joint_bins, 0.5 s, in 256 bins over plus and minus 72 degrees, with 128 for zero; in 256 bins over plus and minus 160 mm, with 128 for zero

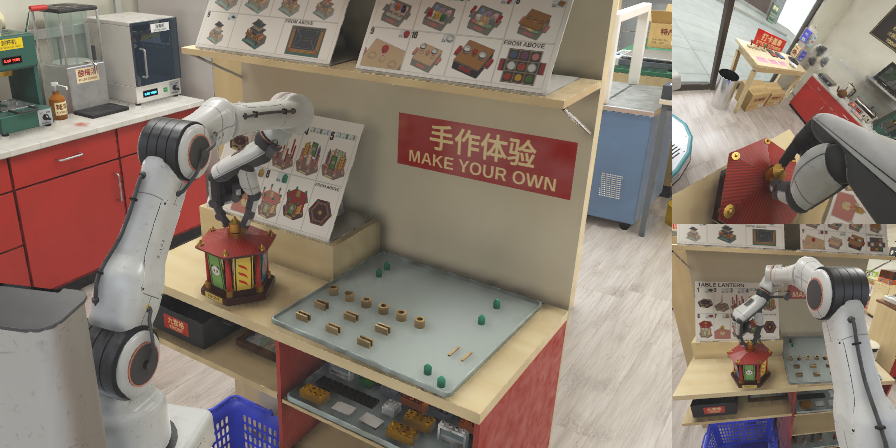R joints 12 29 71 0 111 -144, 634 6 181, -1 0 -100, -6 100 0, 12, tips 21 43 176, 22 89 178, 9 63 91, -14 58 81, -31 59 73. Torso joints 453. Base. Camera -814 -572 831, 90 21 -39, 22 -97 0

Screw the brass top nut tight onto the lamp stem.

129 123 136 136 115 143 0 128 128 128 128 128 128 128 128 128 128 129 128 128 128 128 128 128 128 128
